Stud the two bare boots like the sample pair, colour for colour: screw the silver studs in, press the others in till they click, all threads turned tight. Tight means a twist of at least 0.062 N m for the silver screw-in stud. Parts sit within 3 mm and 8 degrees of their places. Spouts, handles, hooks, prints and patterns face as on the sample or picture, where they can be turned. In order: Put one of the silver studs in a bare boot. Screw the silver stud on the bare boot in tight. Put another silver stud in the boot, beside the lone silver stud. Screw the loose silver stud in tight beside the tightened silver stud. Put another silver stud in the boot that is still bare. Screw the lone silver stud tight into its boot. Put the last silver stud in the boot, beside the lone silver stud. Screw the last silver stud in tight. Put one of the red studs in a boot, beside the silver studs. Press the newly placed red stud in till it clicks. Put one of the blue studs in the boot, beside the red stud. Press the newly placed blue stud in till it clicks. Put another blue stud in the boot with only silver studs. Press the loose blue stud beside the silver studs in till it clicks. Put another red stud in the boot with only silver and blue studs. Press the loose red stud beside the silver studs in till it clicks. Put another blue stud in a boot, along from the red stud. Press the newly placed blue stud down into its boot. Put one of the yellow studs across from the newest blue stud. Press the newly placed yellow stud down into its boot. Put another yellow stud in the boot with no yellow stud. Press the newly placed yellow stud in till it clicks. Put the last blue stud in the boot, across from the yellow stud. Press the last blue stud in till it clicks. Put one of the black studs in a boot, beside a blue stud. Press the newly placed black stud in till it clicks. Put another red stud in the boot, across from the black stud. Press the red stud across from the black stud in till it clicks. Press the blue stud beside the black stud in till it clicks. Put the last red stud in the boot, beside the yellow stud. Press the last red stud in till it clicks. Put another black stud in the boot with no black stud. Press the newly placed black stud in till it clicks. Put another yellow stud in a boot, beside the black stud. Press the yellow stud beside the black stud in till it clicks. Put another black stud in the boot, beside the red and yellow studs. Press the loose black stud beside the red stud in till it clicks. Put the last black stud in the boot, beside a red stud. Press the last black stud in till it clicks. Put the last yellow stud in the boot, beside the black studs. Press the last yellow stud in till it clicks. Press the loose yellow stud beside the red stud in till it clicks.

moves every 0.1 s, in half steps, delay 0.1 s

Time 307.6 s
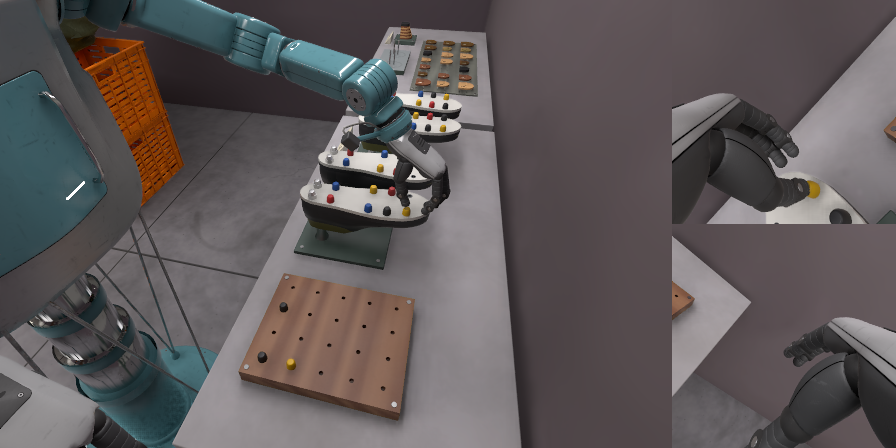C543 R451587273500600500594500466096t515488623i521606624m504606625e379579245 L536613383500600500408500538023t515472625i524434625m506434626e459561441

L500532504
L499544506
L499546506t499499500
Lt499498500
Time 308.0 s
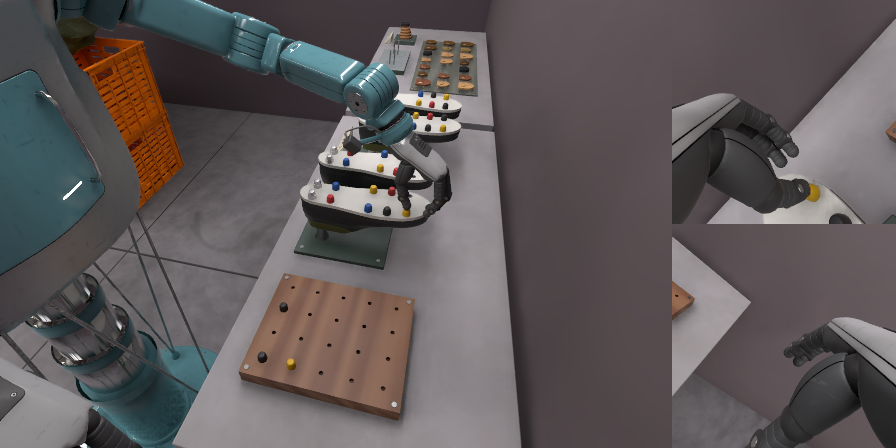C543 R450587273500600500594500466096t515488623i521606624m504606625e379579245 L536614383501600499408501538024t516473624i524434625m506434626e459561440

hold
L496544507502500501500t499497500
hold
L499530506
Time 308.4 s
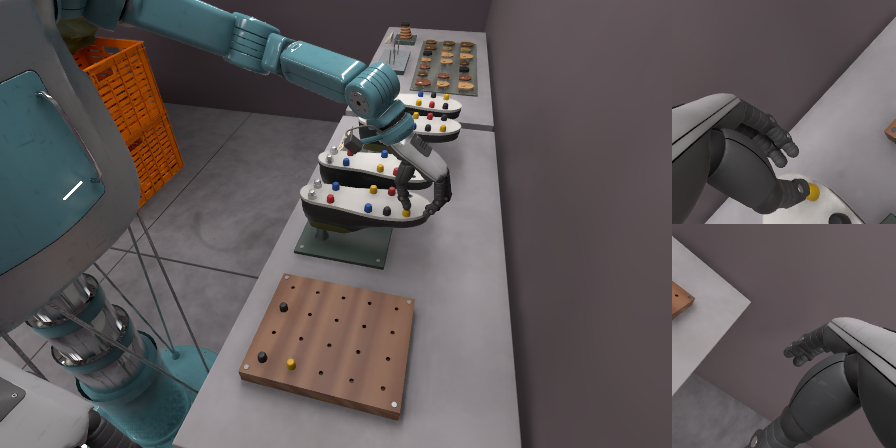C543 R450587273500600500594500466096t515488623i521606624m504606625e379579245 L536614383500600499408500538023t515472624i524434625m506434626e460561440

L499508502
L493490496t499498501
L479474489
L453472477499502497500t500501500
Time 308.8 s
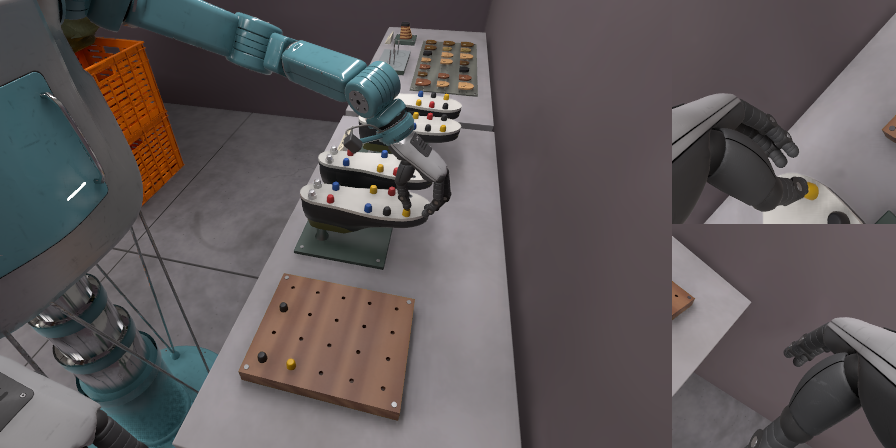C543 R451587273500600500594500466096t515488623i521606624m504606625e379580245 L535613382499600500408499538021t515470624i524434625m506434626e459560440

L428490464499508497500
L414514454500512500500
L407526450499516502500
L404532451499518502500
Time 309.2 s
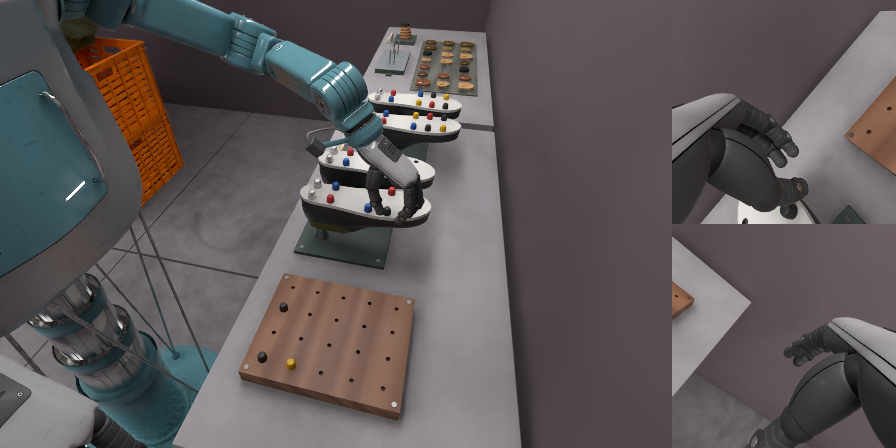C543 R451587273500600500594500466096t515488623i521606624m504606625e379579245 L518613373500600500411500545022t515471624i524434625m506434626e455563445

L404538451500520500500
L407542450500520500500
L408544451500520500500
L408546451499520502500e482528491
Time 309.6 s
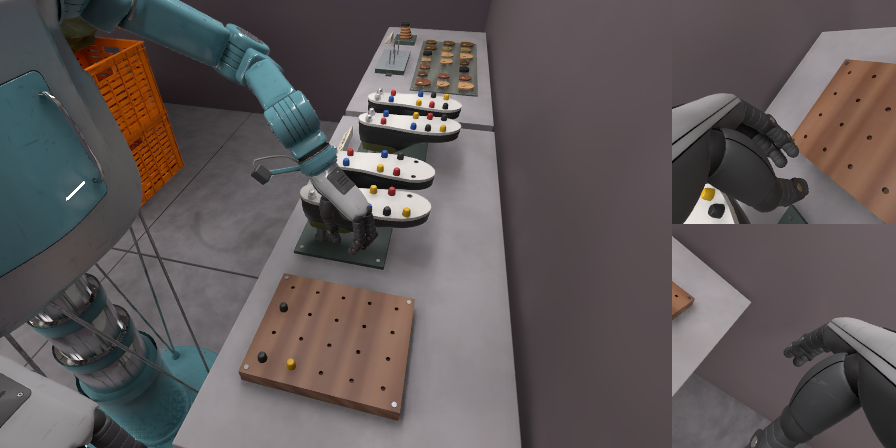C543 R451587273500600500594500466096t515488623i521606624m504606625e379579245 L500620364501600500417500556022t515471624i524434625m506434626e451567445

L409550454499518502500
L414554457500516500500
L420558459500514500500
L436556466500512500500
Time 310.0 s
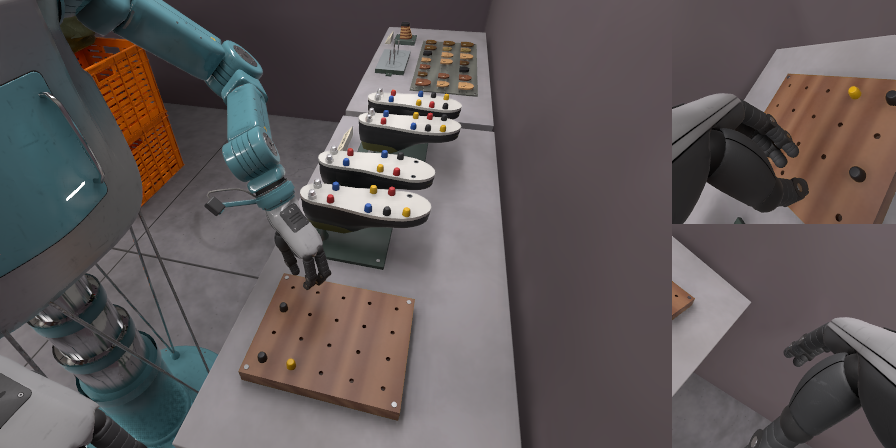C543 R451587273500600500594500466096t515488623i521606624m504606625e379580245 L482630354500600500425500566022t515471624i524434625m506434626e446574442

L459552478
L481544490
L495536497
L500524500
